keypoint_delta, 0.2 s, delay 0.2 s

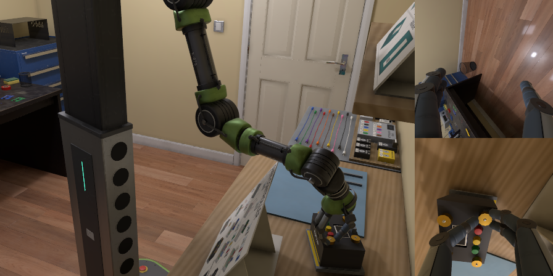R 364 668 848, 0 100 1, -98 0 -18, 17, tips 0 -18 145, 12 17 147, -12 17 146. L -614 702 1833, 5 74 67, -12 67 -73, 126, tips 0 75 145, 12 -74 147, -12 -74 147. Base. Camera 1620, 1 41 91, 100 -3 0

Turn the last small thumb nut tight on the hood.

R499497502484499529515499468t500497500i500502500m500504500 L500500501499501499499501499 B500500500
